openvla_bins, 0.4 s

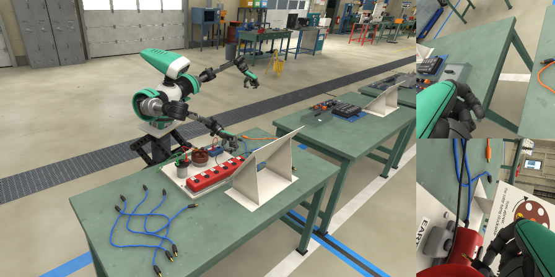R 139 80 1557, 10 89 -45, 99 -4 15, 1, tips 20 34 106, 18 56 109, 7 45 63, -10 43 56, -22 42 51. L 308 -359 1902, -4 88 47, -99 -8 8, 16, tips 18 -25 106, 17 -68 108, 6 -44 74, -10 -40 66, -21 -39 60. Base. Camera 917, 4 -88 -48

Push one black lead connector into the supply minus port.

127 134 131 128 128 128 0 128 128 128 128 128 128 128 128 128 128 128 128 128 128 128 128 128 128 128 128 128 42 128 128 128 128 128 128 128 128 128 128 128 128 128 128 128 128 128 128
